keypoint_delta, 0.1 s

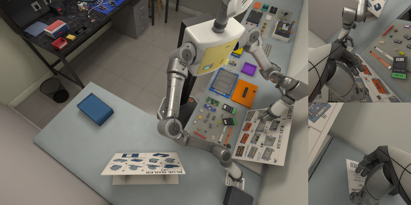R 488 1056 69, 13 98 -13, 69 -18 -70, 45, tips 14 20 134, 25 81 136, 7 82 135, -11 43 72. L 702 889 396, 0 100 2, 69 -1 72, 38, tips 14 -24 134, 26 -77 136, 7 -77 135, -11 -43 72. Base. Camera 1092, 0 87 49, 100 0 0

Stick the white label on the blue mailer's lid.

R498501505506500494496500497t500500500i500501500m500499500r500500499 L500500500502500503496500497t500500500i500500500m500500500r500500500 B500500500
